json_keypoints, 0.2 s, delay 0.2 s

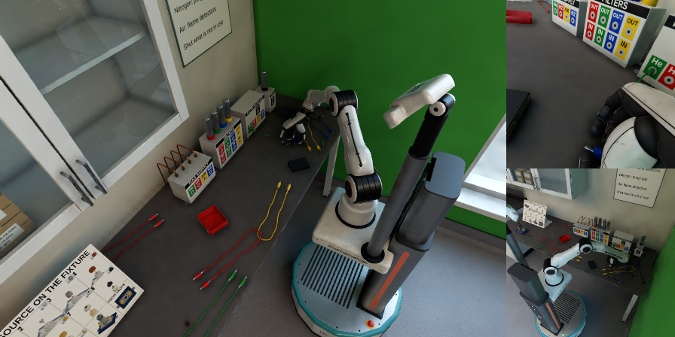R 523 -343 838, -24 30 -92, 86 51 -6, 15, tips 24 40 154, 25 92 156, 9 62 105, -14 57 94, -30 56 84. Base. Camera -9 833 2049, 39 -55 -73, -86 -51 -7
{"arm": {"points": [552.0, -378.4, 949.3, 508.1, -351.8, 839.4, 538.1, -333.8, 837.4], "thumb": [24.4, 40.4, 154.4], "index": [24.7, 91.8, 155.7], "middle": [8.7, 61.6, 105.4], "ring": [-14.1, 57.0, 93.8], "little": [-30.1, 55.8, 84.0]}, "base": [0.0, 0.0, 0.000]}

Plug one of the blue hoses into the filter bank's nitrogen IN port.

{"arm": {"points": [560.0, -400.0, 947.2, 515.6, -373.9, 837.4, 545.9, -355.7, 835.2], "thumb": [23.7, 41.1, 154.3], "index": [23.6, 93.8, 157.7], "middle": [8.6, 61.7, 105.6], "ring": [-14.1, 57.4, 93.5], "little": [-29.8, 55.9, 84.2]}}
